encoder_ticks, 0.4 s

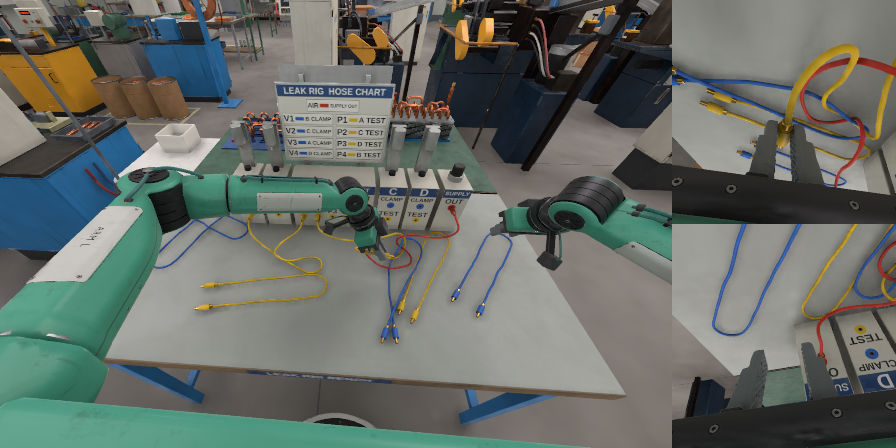R joints 55 72 -54 120 60 -75 46, 579 -382 1014, 51 0 -86, 0 100 0, 35. L joints 83 18 -97 91 96 -55 -28, 561 -93 926, -7 -47 -88, 99 -13 0, 14. Torso joints 668. Base. Camera 136 4 1461, 70 5 -71, 7 -100 0
2671,2862,1429,3411,2731,1197,2573,35,2987,2247,939,3082,3138,1423,1728,14,668,0,0,2048

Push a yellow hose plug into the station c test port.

2672,2862,1429,3411,2731,1196,2573,35,3041,2204,893,3080,2921,1464,2305,0,668,0,0,2048
